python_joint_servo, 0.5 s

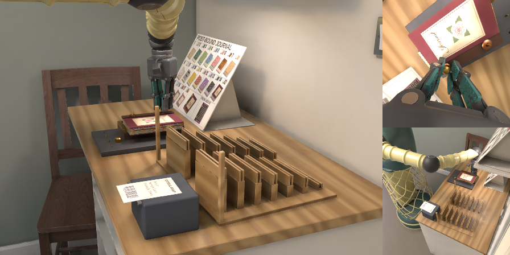R joints 90 -9 72 76 94 73 -147, 656 348 96, 0 0 -100, -79 61 0, 17. Torso joints 736. Base. Camera 505 -993 463, 17 93 -31, 98 -18 0
arm.servo_j([1.566, -0.158, 1.257, 1.332, 1.640, 1.267, -2.570])
arm.gripper.move(0.017)
torso.move(0.736)
base.move(0.000, 0.000, 0.000)

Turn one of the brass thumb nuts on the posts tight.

arm.servo_j([1.566, -0.161, 1.255, 1.329, 1.643, 1.266, -2.506])
arm.gripper.move(0.000)
